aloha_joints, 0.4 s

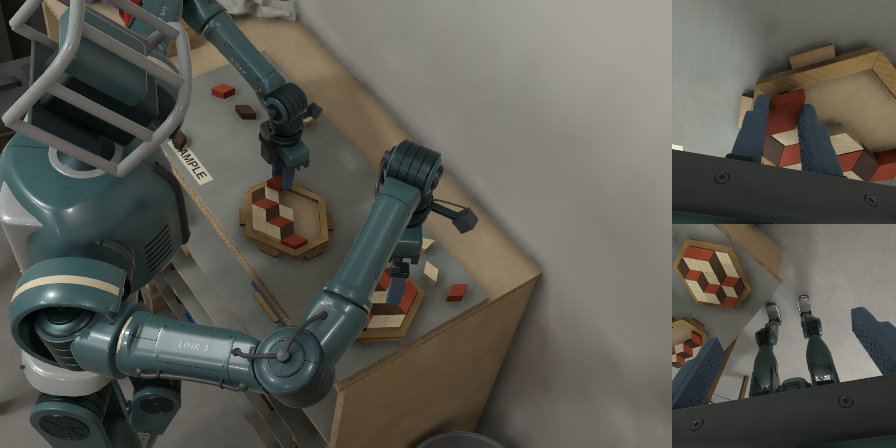R joints 104 19 -75 80 -80 111 -115, 476 -69 396, 0 0 -100, 0 -100 0, 110. L joints 19 87 -48 123 -110 68 -104, 298 381 62, 0 1 -100, 60 -80 -1, 26. Torso joints 502. Base. Camera 319 -927 1527, 5 63 -77, 100 3 8
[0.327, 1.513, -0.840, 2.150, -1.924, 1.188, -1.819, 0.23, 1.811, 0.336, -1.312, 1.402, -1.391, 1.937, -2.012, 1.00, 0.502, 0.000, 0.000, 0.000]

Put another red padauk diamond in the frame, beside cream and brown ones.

[0.315, 1.495, -0.850, 2.153, -1.955, 1.183, -1.799, 0.19, 1.811, 0.336, -1.312, 1.402, -1.391, 1.937, -2.012, 1.00, 0.502, 0.000, 0.000, 0.000]
